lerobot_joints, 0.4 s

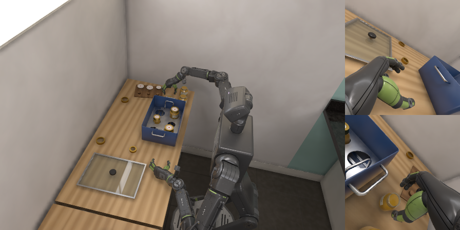R joints 99 80 -116 59 129 -49 -51, 469 -618 104, 0 0 -100, 97 25 0, 63, tips 15 8 124, 23 86 125, 6 85 126, -10 40 66, -21 39 59. L joints 18 49 -65 124 -32 -28 151, 382 15 70, 19 -93 -30, -98 -20 0, 76, tips 15 -1 124, 24 -92 125, 7 -92 125, -10 -40 66, -22 -39 59. Torso joints 465. Base. Camera 223 968 1348, 9 -73 -68, -97 -21 9
{"right_j1.pos": 98.9, "right_j2.pos": 79.8, "right_j3.pos": -115.9, "right_j4.pos": 58.7, "right_j5.pos": 129.3, "right_j6.pos": -49.0, "right_j7.pos": -51.0, "right_grip.pos": 65, "right_thumb_x.pos": 14.6, "right_thumb_y.pos": 7.9, "right_thumb_z.pos": 124.4, "right_index_x.pos": 23.2, "right_index_y.pos": 85.6, "right_index_z.pos": 125.3, "right_middle_x.pos": 6.5, "right_middle_y.pos": 85.4, "right_middle_z.pos": 125.5, "right_ring_x.pos": -10.0, "right_ring_y.pos": 39.9, "right_ring_z.pos": 66.2, "right_little_x.pos": -21.2, "right_little_y.pos": 39.1, "right_little_z.pos": 59.4, "left_j1.pos": 17.5, "left_j2.pos": 48.6, "left_j3.pos": -64.7, "left_j4.pos": 124.3, "left_j5.pos": -32.3, "left_j6.pos": -28.1, "left_j7.pos": 151.4, "left_grip.pos": 79, "left_thumb_x.pos": 15.0, "left_thumb_y.pos": -1.4, "left_thumb_z.pos": 124.3, "left_index_x.pos": 23.9, "left_index_y.pos": -92.3, "left_index_z.pos": 125.4, "left_middle_x.pos": 6.7, "left_middle_y.pos": -92.4, "left_middle_z.pos": 125.2, "left_ring_x.pos": -9.7, "left_ring_y.pos": -40.0, "left_ring_z.pos": 66.5, "left_little_x.pos": -21.6, "left_little_y.pos": -39.3, "left_little_z.pos": 59.4, "t1.pos": 465.5, "forward.pos": 0.0, "left.pos": 0.0, "turn_left.pos": 0.0}

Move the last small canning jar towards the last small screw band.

{"right_j1.pos": 95.1, "right_j2.pos": 78.7, "right_j3.pos": -115.5, "right_j4.pos": 57.2, "right_j5.pos": 132.8, "right_j6.pos": -47.0, "right_j7.pos": -53.9, "right_grip.pos": 54, "right_thumb_x.pos": 15.1, "right_thumb_y.pos": 14.5, "right_thumb_z.pos": 124.4, "right_index_x.pos": 23.2, "right_index_y.pos": 83.1, "right_index_z.pos": 125.3, "right_middle_x.pos": 6.5, "right_middle_y.pos": 82.9, "right_middle_z.pos": 125.0, "right_ring_x.pos": -10.0, "right_ring_y.pos": 40.9, "right_ring_z.pos": 65.2, "right_little_x.pos": -21.5, "right_little_y.pos": 39.1, "right_little_z.pos": 58.8, "left_j1.pos": 17.6, "left_j2.pos": 48.5, "left_j3.pos": -64.7, "left_j4.pos": 124.3, "left_j5.pos": -32.2, "left_j6.pos": -28.1, "left_j7.pos": 151.3, "left_grip.pos": 79, "left_thumb_x.pos": 15.0, "left_thumb_y.pos": -1.5, "left_thumb_z.pos": 124.3, "left_index_x.pos": 24.1, "left_index_y.pos": -91.8, "left_index_z.pos": 125.1, "left_middle_x.pos": 6.6, "left_middle_y.pos": -92.5, "left_middle_z.pos": 124.7, "left_ring_x.pos": -9.8, "left_ring_y.pos": -39.9, "left_ring_z.pos": 66.4, "left_little_x.pos": -21.4, "left_little_y.pos": -39.3, "left_little_z.pos": 59.1, "t1.pos": 465.4, "forward.pos": -0.1, "left.pos": 0.1, "turn_left.pos": 0.0}
